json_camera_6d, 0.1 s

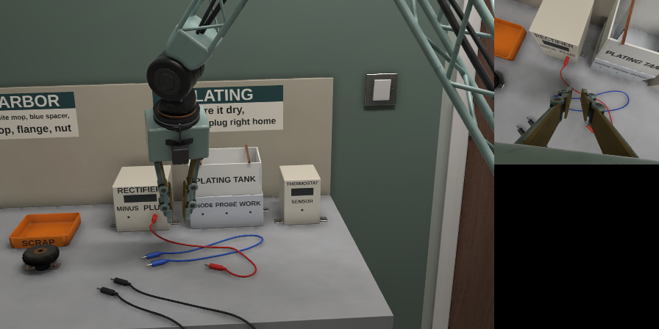R -152 99 1224, -7 80 60, 97 -8 21, 24. Base. Camera 584, -2 -95 -32
{"arm": {"position": [-0.152, 0.099, 1.224], "rotation": [-0.219, -0.596, 0.773, 0.973, -0.081, 0.214], "gripper": 0.024}, "base": [0.000, 0.000, 0.000]}

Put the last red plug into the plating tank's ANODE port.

{"arm": {"position": [-0.111, 0.114, 1.188], "rotation": [-0.312, -0.578, 0.754, 0.947, -0.123, 0.297], "gripper": 0.024}, "base": [0.000, 0.000, 0.000]}
